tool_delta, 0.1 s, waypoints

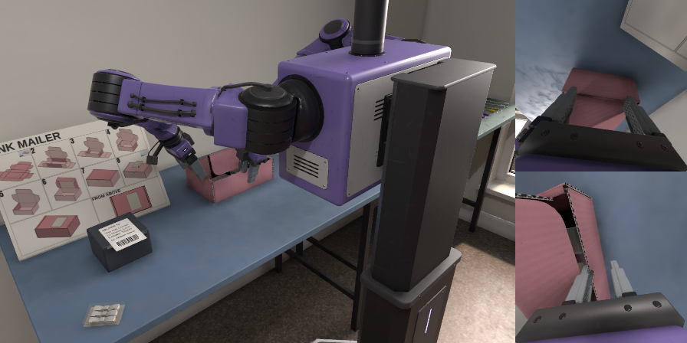R -51 583 1114, -19 96 23, 61 29 -73, 36. L -215 550 1093, 32 90 29, -64 -2 77, 85. Base. Camera 650, -1 46 89, 100 3 0

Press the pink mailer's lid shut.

R500501500499500500501 L442533437492501505500 B501500500
